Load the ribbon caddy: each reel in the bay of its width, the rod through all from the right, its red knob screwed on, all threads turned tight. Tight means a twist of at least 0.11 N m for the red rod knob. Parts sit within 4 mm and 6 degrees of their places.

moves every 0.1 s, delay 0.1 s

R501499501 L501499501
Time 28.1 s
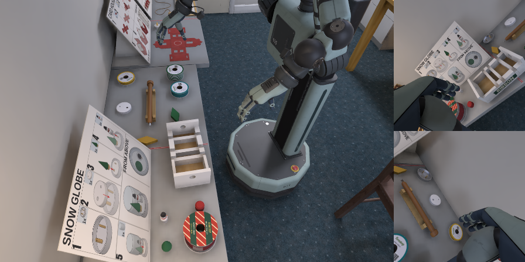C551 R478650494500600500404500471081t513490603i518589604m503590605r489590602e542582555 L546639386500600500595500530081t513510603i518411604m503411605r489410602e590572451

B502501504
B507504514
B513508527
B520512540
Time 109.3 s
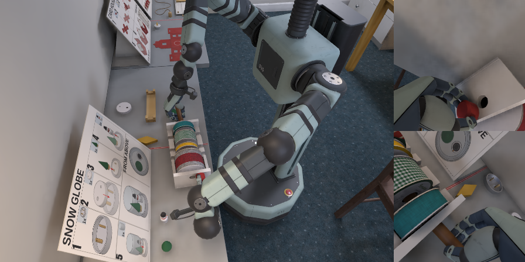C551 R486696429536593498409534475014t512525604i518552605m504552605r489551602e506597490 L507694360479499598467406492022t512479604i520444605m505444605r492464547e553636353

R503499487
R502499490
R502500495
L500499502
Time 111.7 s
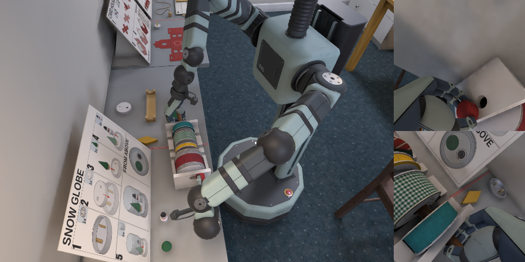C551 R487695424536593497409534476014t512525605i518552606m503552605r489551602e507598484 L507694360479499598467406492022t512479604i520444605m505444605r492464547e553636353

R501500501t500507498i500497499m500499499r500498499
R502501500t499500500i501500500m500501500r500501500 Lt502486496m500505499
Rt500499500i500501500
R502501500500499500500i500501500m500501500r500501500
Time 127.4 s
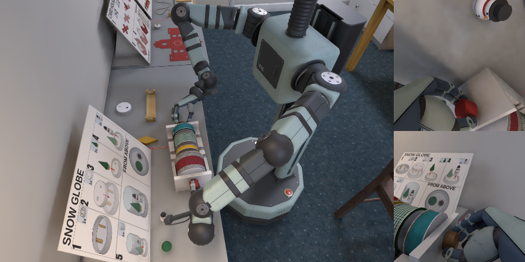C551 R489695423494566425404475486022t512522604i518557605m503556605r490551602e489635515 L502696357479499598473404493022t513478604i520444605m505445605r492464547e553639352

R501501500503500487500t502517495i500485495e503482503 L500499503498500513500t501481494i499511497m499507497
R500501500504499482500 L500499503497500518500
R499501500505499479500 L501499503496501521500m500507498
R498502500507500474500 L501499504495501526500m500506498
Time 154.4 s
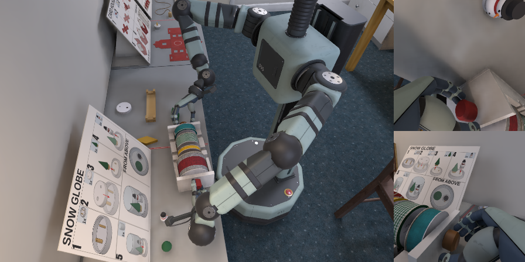C551 R491695423500569427405478480040t513513604i518566605m503566605r489566602e490636522 L504696356479500598463407492040t513487604i520434606m506434605r492466555e556636350

R500500501497501510500 L501499501502501490500
R499500502 L501500502
hold
hold
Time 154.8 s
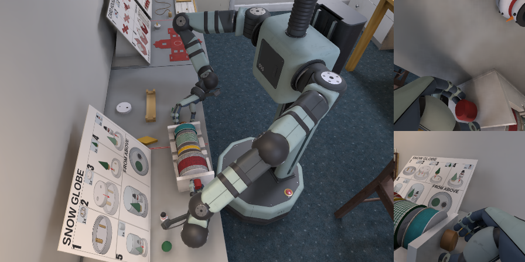C551 R490696423491566426408466481040t513513604i518565605m503566605r489566602e489648519 L503696356480500598450414490040t513487604i520434606m506434605r492466555e551640354

R502499500r500499500 L502499501i500501500m500501500
R502499499500499500500t500504500i500496500m500496500r500496500 L503499501t500496500i500505500m500504500
R502500498t500507500i500492500m500493500r500492500 L505500501500500501500t500493500i500508500m500508500
Rt500510500i500490500m500490500r500490500 Lt500490500i500510500m500510500
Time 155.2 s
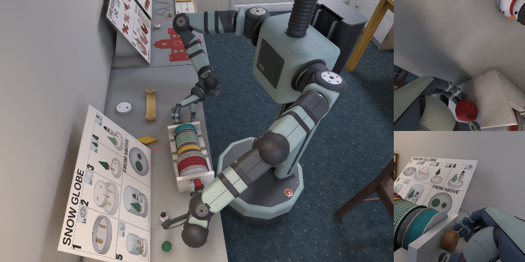C551 R490696423491566426408465481039t513514604i518565605m503565605r489564602e489648519 L504696356480500598450414490038t513486604i520436606m506435605r492466555e551640354

R502499500500500499500t500511500i500494500m500490500r500494500 L502499501500499501500t500489500m500508500
Rt500505500i500500499m500495500r500494500 Lt500499500i500507499m500506499
R502500500t500503499i500496499m501500499 Lt500498499i500504499m500502499
R502500499501499496500t501511497i500491498m501498498 L501499502499500502500t501489497i499507498m499504498r500500499
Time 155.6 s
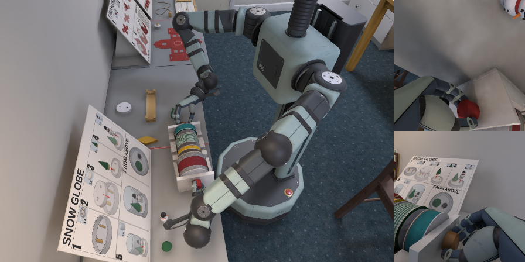C551 R490695422491566426408466480025t512520605i518558606m503557606r489555603e489647519 L504697356479500598452413489023t513480605i520444606m506444606r492466555e552639353

R501499500502499491500t502518494i499487497m501495498e501469507 L501499502499501505500t502480494i499509497m499506497r500500497
R501499501502500488500t502519494e501465503 L502498502499501506500t502479494i499510497m500507497
R500500501503500486500t502519494i500487497m500493498r500498500e502467498 L502499502499500507500i498512497m500507498r500500498
R498500501504500482500 L501499501498500509500i498512496r500500498
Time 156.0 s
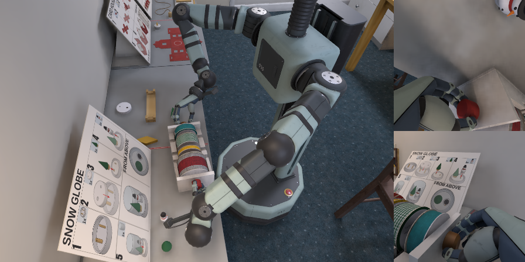C551 R491695422499568427405477479023t512522604i517557605m503558605r489552602e489637521 L505697356480500598456411491021t513479604i520444606m505446604r492466553e554637352

R497500502505500479500 L501499501498500510500r500500498
R496501501507500474500 L501499502498500512500r500500498
R496501501508500469500t501514496i499489497m500494498 L501499502497499515500
R496501501508500467500t500512497i499490498m500495499 L501499501497499516500r500500498
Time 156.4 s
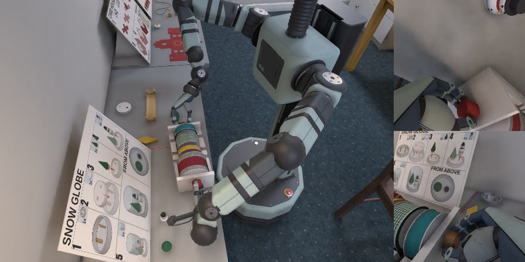C551 R490695422521570431403508479023t513522604i519557606m503557605r489550602e491626520 L505697356479500598470405493021t513479604i520445605m505447605r492466550e559635348

R497501501508500466500i499490497 L501499501497500517500
R497501502507500465500m501496499 L500499501496500517500
R497502501507499466500m501497499 L500499501496500516500r500499499
R498501501507499468500t501515496 L501499501497500515500
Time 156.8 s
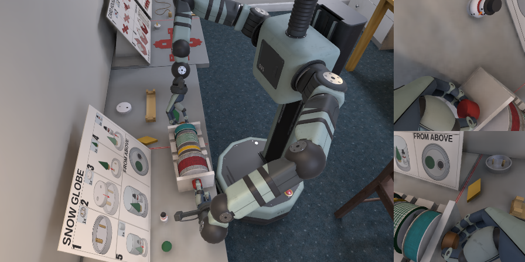C551 R489695422554558439420557483023t513521604i519556606m503556605r489550602e491623519 L505697357479500598495400498021t513479604i520445605m505447605r492466549e569634342

R498501501506499470500t501514497i499492498 L501499501497499515500
R499501501505500473500 L501499501497499514500r500499499
R500501502505500476500t501515496i499491498m500496499 L501499501498500511500
R500500502503500484500t501513496 L501499501499500507500
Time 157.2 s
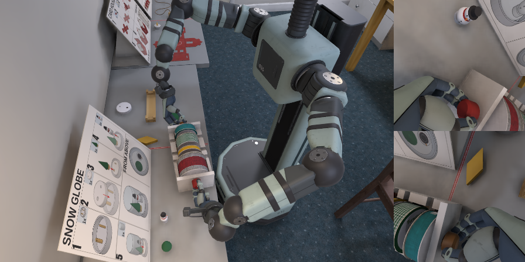C551 R488696422575534444453588490023t513521605i519556606m503557605r489550602e490627512 L505697357479500598517401504021t513479604i520445605m505447605r492465548e579636338

hold
R501499502500499499500
hold
Rt501514496i499489497m501495498
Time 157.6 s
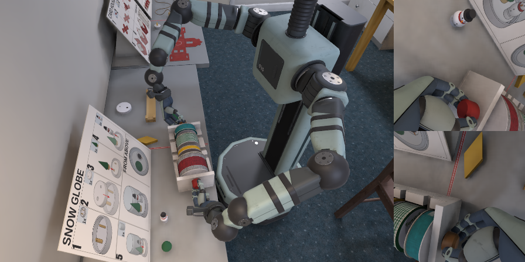C551 R488695422580525445466594493023t513522604i519557606m503557605r489550602e489629509 L505697357479500598523403504021t513479604i520445605m505447605r492464547e581637337

Lt501482495i498511497m500506498
Rt500506499i499495499m500498499 Lt501492498i499505499m500503499
Rt500499500i500501500m499500500 L501499501500500501500t500501500i501500500m500500499
R500500501m500501500r500501500 Li500499500m500499500
Ri500501500m500501500
Rt500499500i500501500m500502500r500502500 L500499501501500493500t500500499i500499500m500499500
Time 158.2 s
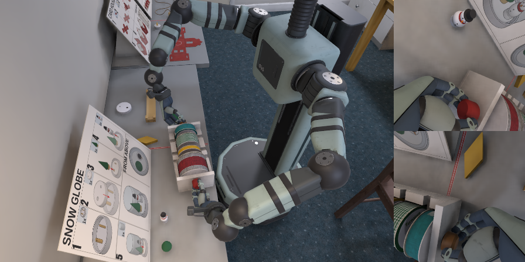C551 R488696422580525445466594493025t513520604i519559606m503558605r489551602e489629509 L505697356479499598523403504024t513481604i520443606m505445605r492464547e581637337

R501499501499501500500t500498500i500502500m500502500r500503500 L500499501502500484500t500502500i500498500m500498500
Rt500495500i500506499m500505500r500507500 L500498501504500478500t500505500i500494500m500493500r500500501
R501500502t500493500i499507499m500507500r500508500 L500498501505500474500t500507500i500492499m500490500r500501504
Rr500509500 L500498501505500472500t500505500r500501504
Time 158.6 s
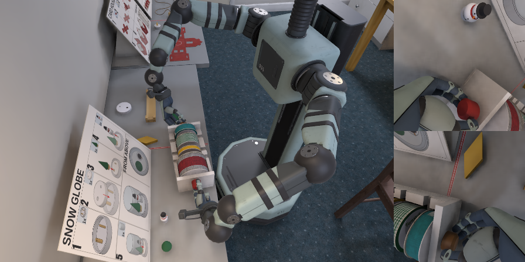C551 R488696422579524444466594493033t513517604i519563606m503562605r489556602e489629510 L505697356478500598498400499032t513484604i520439606m505440605r492464548e573635340

Rt499497500i499502500r500509500 L500498501505500472500t500502500r500501505
L500498502505500474500r500501504
Rm501500500 L500498502505501477500r500501504
L501499502503501485500
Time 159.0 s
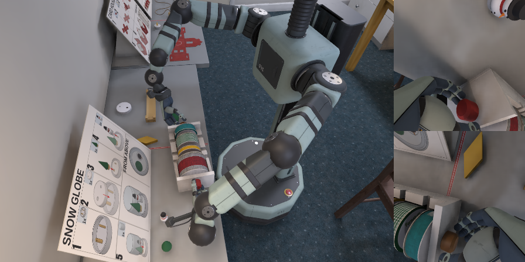C551 R488696422579524444466594493041t513513604i517566605m503566605r489566602e489629510 L504696356478501598459409491041t513487604i520434605m505434605r492466554e556636350

hold
hold
hold
hold
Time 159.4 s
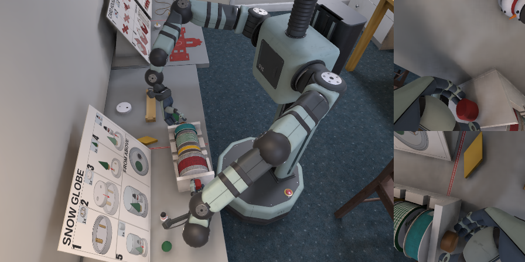C551 R488696422579524444466594493041t512513604i517566605m504566605r489566602e489629510 L504696356479501598451413490041t513487604i520434605m505434605r492467555e551639354

hold
hold
R500500501 L501499501
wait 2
R502498499t500501500i500499500m500499500r500499500 L500499500501500500500t500499500
R503498498500501499500t500504500i500496500m500496500r500495500 L499498500t500496500i499504500m500504500
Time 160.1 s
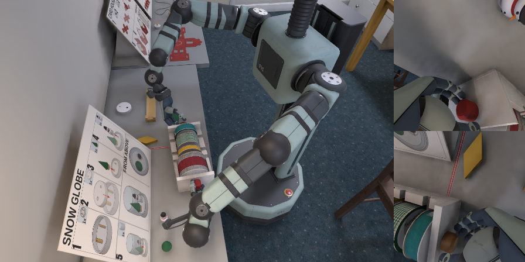C551 R488696422579524444466594493041t512513604i517566605m504566605r489566602e489629510 L504696356479501598451413490040t513487604i520434605m505434605r492467555e551639354

Rt500508500i500492500m500492500r500492500 L500498500t500492500i499507500m500507500
R501499500t500510500i500490500m500490500r500490500 Lt500490500i500510500m500510500e501502499
Rt500510500i500490500m500492500r500494500 Lt500489500i500511500m500511500
Rt501504499i500498499m500500499 Lt500497499i499500500m500501499r500500499
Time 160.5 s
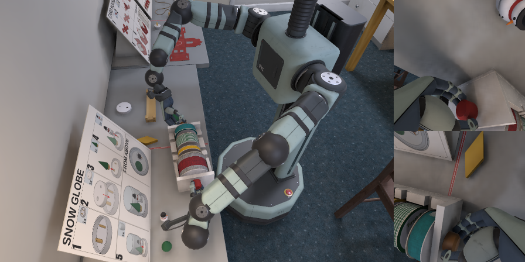C551 R488695422579523443467594493027t513520604i517559605m504559606r489559603e489629509 L503696356479500598451413489027t513480604i520441605m505440605r492467555e551640354

Rt502515495i500493497m500497497 Lt501485495i499503498m500506496r500500498
Rt503527489i500487495m500493496 L501499502499500501500t502480493i499505498m500508496r500500497
Rt502526489i499485495m500492497 L502499502498500510500t502483494i499507498
Rt502527489i499481494m500488497r500498500 L502499501496500520500t501482494i499510498m499513496r500500498
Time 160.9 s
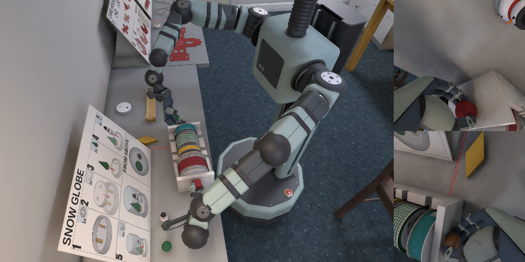C551 R488695421579523443467594493023t514523604i518558605m503559605r489556603e489629509 L503696356479500598452413490023t513476604i520442605m505441605r492466554e552640353

Ri499480494r500496500 L502499501495500526500r500500498
L502499501494500529500t500481494i499510498m500513496r500500498
L502499501494500528500t500482494i499508498m501512496r500500498
L501499502495500524500t500481494r500500498
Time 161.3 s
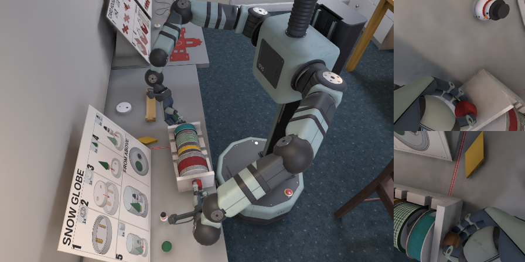C551 R488695422579524443467594493021t514524604i518557605m502557605r489553603e489629509 L504696356480500598485401497020t514476604i520444605m504442605r492466551e564634345

L500499502497500515500t500480493i499508498r500500498
Rt501527488i499483494m502486495r500499500 Lr500499498
Rt501518492m501490497
Rt502509497i499493498m500495499r500496500 L501499501t499481494
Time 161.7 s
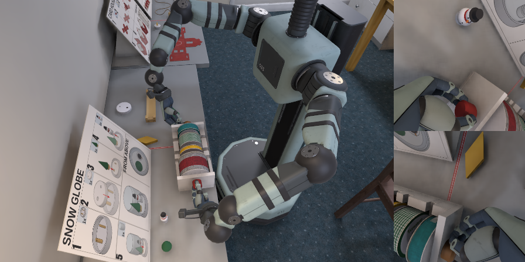C551 R488695422579524443467594493000t514540599i518546602m503550603r489552603e489629509 L504696356480500598509400502020t514476604i520445605m505442605r492466548e574635340

Rt502504499i499494498m500499501 Lr500499499
R502498501500500501500t499483506i500507502m500508503r500504500 Lm499511496
R501497502499501504500t499481505i501510502m500513503r500507499 Lr499499499
R500494502499502508500t499480504i500513502m500515503r500510500
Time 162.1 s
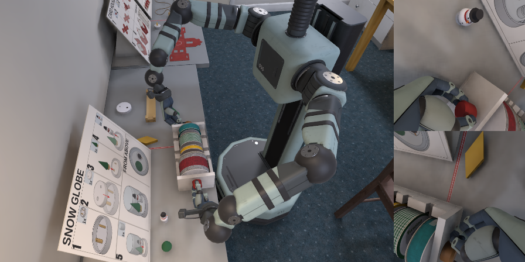C551 R488695421579524444466594493000t513538601i517548604m503548604r489550603e489629509 L504696356480500598508400502021t513477604i520445605m505442605r492465547e574635340

R499490504498504516500t500485501i500513500m500513500r500511500
R500487504496504523500t500488501i500512500r500510500
R504488504495503530500t500492500i500507500r500508500e506485519
R507490503495501535500e506486515
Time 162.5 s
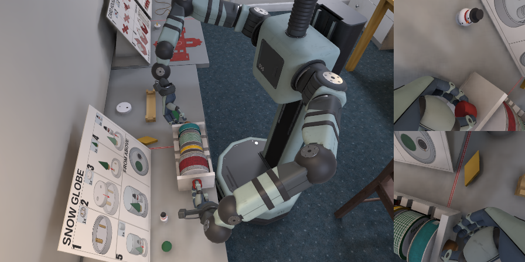C551 R488692422569539439446584491036t512516605i518564605m503565605r489563602e491624516 L504696356480500598508400502020t513477604i520445605m504442605r491464547e574635340

R509491502495500537500e505487508
R510493502495500537500e503490501 Lt500479493m500512496
R511495502495501537500e500496494
R511497502495501537500e498500486
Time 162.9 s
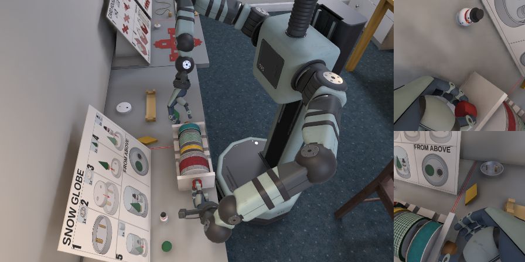C551 R490689423541564435411543487043t512512604i517567605m503567605r489567602e493618520 L504696356480500598508400502020t513476604i520445605m504442605r491464547e574635340

R511501502495500534500e496505481
R509504501495500529500e494514482
R505508499496500521500e493521489
R502512499497500513500
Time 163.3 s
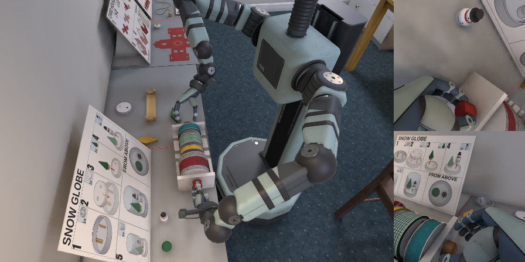C551 R494690423506571429401494485043t512512604i517567605m503567605r489567602e491620513 L504696356480500598508400502020t513476604i520445605m504442605r491464547e573635340

R500511500498501508500 Lt500478492i498509497
R499506501499501505500
R500502500 Lt500475490i498510497m500514495
Lt499478491i499508497m501512495r500499500
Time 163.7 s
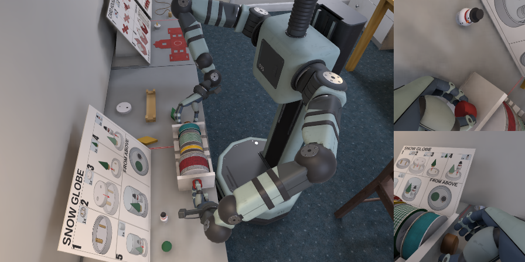C551 R493695423495569428403479486043t512512604i517567605m503567605r489567602e490626510 L504696356480500598508400502020t513476604i520445605m504442605r491464547e573635340

Lt499481493i499507498m501511496
Lt500478492i499508497m500512495
hold
Rt500503500i500498500m500499500r500498500
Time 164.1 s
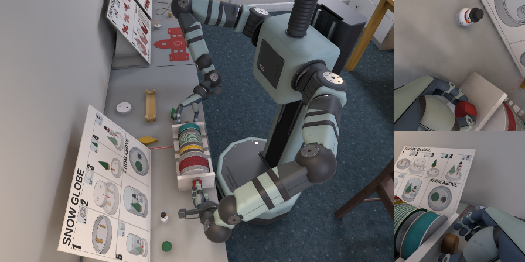C551 R493695422495569428403479486043t512512604i517567605m503567605r489567602e490626510 L504696356480500598508400502020t513476604i520445604m505442605r491463547e573635340

R504501501t500506500i500495500m500495500r500495500 Lm500512496
R506502501t500509500i500491500m500492500r500491500
R505502501500501500500t500511500i500490500m500490500r500490500
Rt500510500i500492500m500489500r500494500
R501500501500500499500t501505499i500496499m500500499r500496500
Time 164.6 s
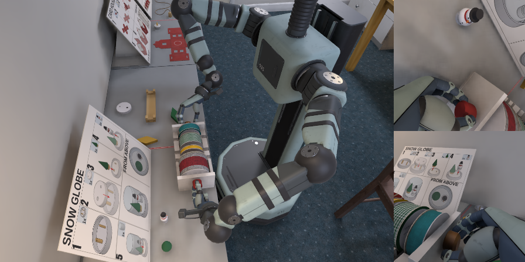C551 R495695423495569428403479487026t512521605i517559606m503559606r489557602e490627509 L504696356480500598508400502020t513476604i520445604m505442605r491463547e573635340

Rt502514495i500492497m500498498 Lt500476491i498509497m500513495
Rt502523491i500487495m500495497
Rt501515495i500490497m500496498
R501499500501499495500t501513496e499511512 Lt501475490i499510497m499514495
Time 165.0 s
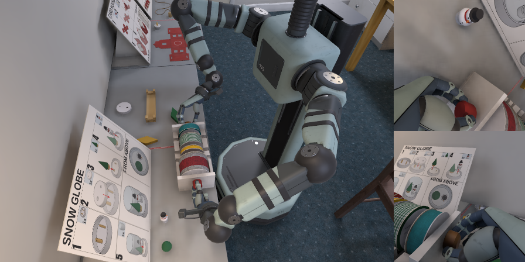C551 R495695423495569428403480487023t513523604i518559605m503559605r489555602e489628510 L504696356480500598508400502020t513476604i520445604m505442605r491463547e573635340

R500499500501499490500 Lt501472488i498511496m499515494
R497499502502500486500t501517495i499488497m501495499 Lt500479493i499507498m500512496
R497499502503501482500t501513496i499490498m501496499 Lt500478492i499508498
R498499502503501480500 Lt500479493
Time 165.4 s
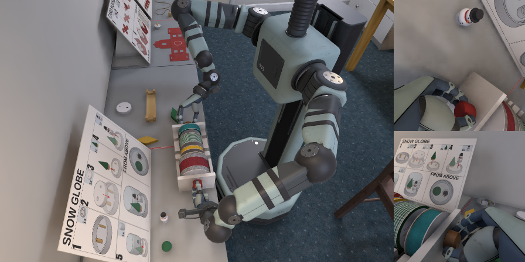C551 R495695422505570429401493486024t513523604i518559605m503559604r489555602e489630515 L504696356480500598508400502020t513476604i519445604m505442605r491463547e573635340

R498499502503500481500 Li499507498
R498499502502500486500 Lt501476491i498509497m500513495
R500499501501500493500t501516495i499489497m500495499 Lt501473489i498510497m499514495
Rt501518494i499488496 Lt501472488i498511496m499515494
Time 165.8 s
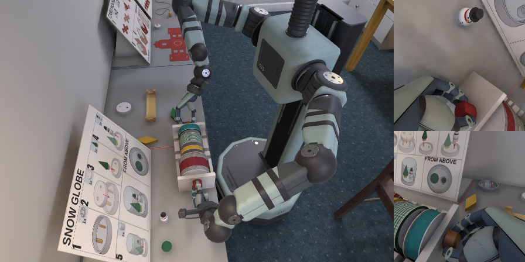C551 R494695423523569431403519487024t513523604i518558605m504559605r489555602e490626517 L504696356480500598508400502020t513477604i520445605m505442605r491463547e573635340

Rt501517495i499488497
Rt501513496i500491498m500496499
L501499501500499503500
L501500501499499510500
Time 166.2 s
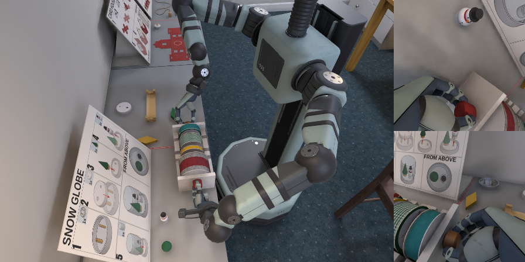C551 R494695423524569432403521487024t512523604i518558605m503559605r489555602e490626517 L504696356480500598508400502020t513476604i519445604m505443605r491463547e573635340

L501500501498500515500
L501500501498500516500
L501500501498500516500
L501500501498500516500
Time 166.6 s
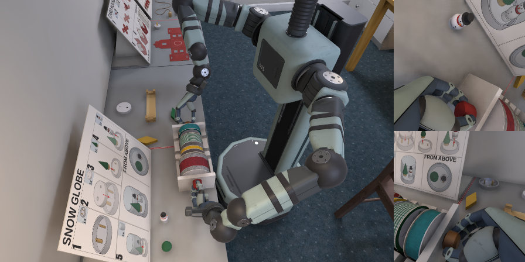C551 R494695423524569432403521487024t512523604i518558605m503559605r489555602e490626517 L504696356479499598526404504019t514476604i519446604m504443605r491463547e580637338

L501500501498500517500
L501500501498500517500
L501500501499499514500
Rt502515496i499491498 Lt496472488
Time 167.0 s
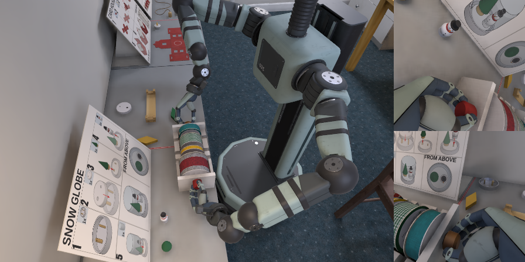C551 R494695423524569432403521487024t512522604i518558605m503559605r489555602e490626517 L504697356480497598548413508019t516476604i519445604m504444604r491463547e587641336

Rt503518494i499489497m500495498
Rt503520493i499488496m500494498 L500500501
Rt504522492
Rt504524492i499486496m501492498r500499500 L500500501499501504500
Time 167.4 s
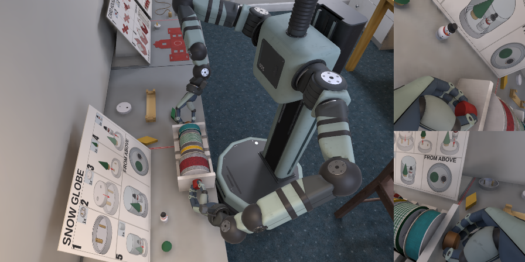C551 R494695423524569432403521487023t512522604i518557605m503558604r489555602e490626517 L504697356479496598553416508019t516476604i519445604m504444604r491463547e589642336

Rr500498500 L500500501498501511500
L500501501498500517500t494472487m501513495
L501501501498499519500
L501501501499499516500
